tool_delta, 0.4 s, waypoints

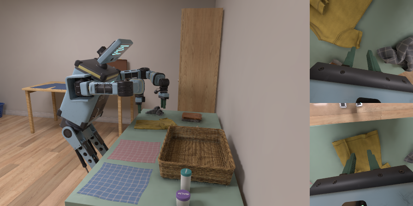R -113 504 1685, 2 99 12, 3 -12 99, 32. L 78 513 1842, -1 100 -8, -41 7 91, 32. Base. Camera 622, 0 25 97, 100 -1 0

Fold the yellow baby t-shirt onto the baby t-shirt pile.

R517580572515503500500 L494489554493493493500
